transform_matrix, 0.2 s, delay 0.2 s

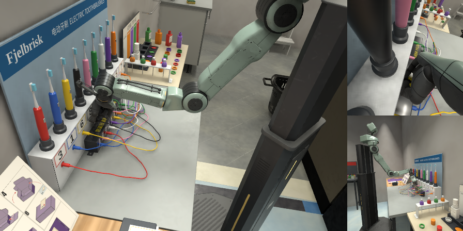R 540 433 97, 9 43 -90, 54 -78 -32, 1, tips 18 41 128, 24 69 132, 8 54 76, -13 51 68. Base. Camera -314 815 844, 55 -58 -60, -66 -75 11
matrix: 0.837 0.540 0.088 0.540 0.458 -0.780 0.425 0.433 0.299 -0.315 -0.901 0.097; gripper: 0.001; thumb: 0.018 0.041 0.128; index: 0.024 0.069 0.132; middle: 0.008 0.054 0.076; ring: -0.013 0.051 0.068
base: 0.000 0.000 0.000

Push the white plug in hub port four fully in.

matrix: 0.834 0.545 0.085 0.540 0.465 -0.777 0.425 0.433 0.298 -0.315 -0.901 0.097; gripper: 0.014; thumb: 0.022 0.033 0.128; index: 0.023 0.078 0.130; middle: 0.008 0.053 0.084; ring: -0.013 0.048 0.077
